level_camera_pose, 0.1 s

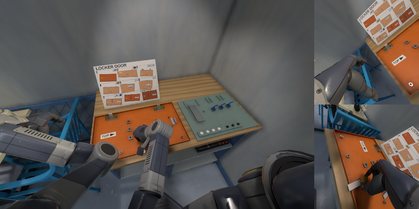R -84 611 295, 0 100 0, -82 0 57, 10, tips 16 29 124, 15 63 125, 7 45 62, -10 43 56, -22 41 51. L -423 445 261, 0 100 0, 19 0 -98, 96, tips 15 12 123, 21 -106 124, 4 -106 125, -13 -107 122, -28 -104 102. Base. Camera 667, 0 73 68, 100 0 0
R479653324500600500418500557010t500500500i500500500m500500500r500500500l500500500 L394611315500600500519500402096t500500500i500500500m500500500r500500500l500500500 B500500500

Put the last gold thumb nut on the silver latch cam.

R479654324500600500418500557000t501515496i503485495l501499500
